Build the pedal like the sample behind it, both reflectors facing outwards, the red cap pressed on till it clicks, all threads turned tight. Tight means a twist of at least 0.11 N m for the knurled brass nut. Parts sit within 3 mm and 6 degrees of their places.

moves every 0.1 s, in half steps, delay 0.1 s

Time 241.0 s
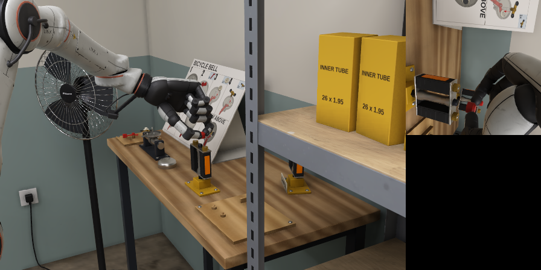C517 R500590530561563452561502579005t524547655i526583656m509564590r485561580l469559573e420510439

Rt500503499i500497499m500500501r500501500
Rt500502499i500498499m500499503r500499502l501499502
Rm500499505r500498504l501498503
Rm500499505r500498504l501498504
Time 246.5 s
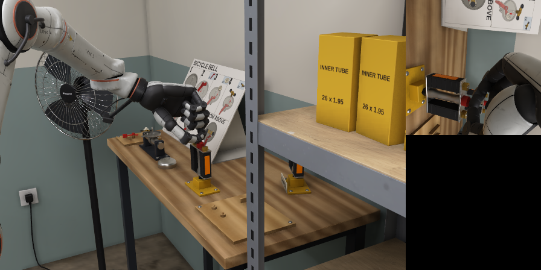C517 R497593529561563452560503580000t524556654i527573656m509562597r486557587l470557579e419509438

Rl500500499
Rt500501499
hold
R499518496i501500500r499500500
R497500497498500500500
R494478499500500500500
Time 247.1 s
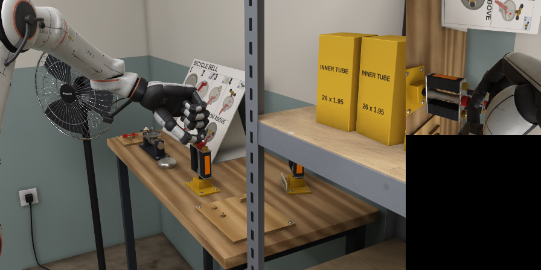C517 R497593528561563452560503580000t524555654i528573655m509562597r486559586l469557578e419509437

R488454499i500499500
R480432499t500501500
R467424500t500495501i499505501m500500502r500500502l501500502
R460418503t499486502i498518501m500500505r500498504l501498504
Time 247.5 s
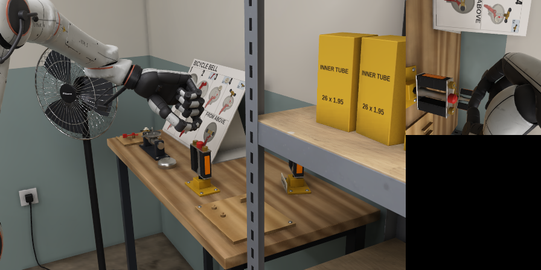C517 R493582529561563453560503580000t524555654i528574656m509562597r486558586l469557578e417507435

R456424504t499480501i497525500m500500508r500499507l501499506
R458436503t499482502i496521500r500498504l501499504
R467456500t500489501i498511499r500500503
R480474499t500496499i498503499l500500501
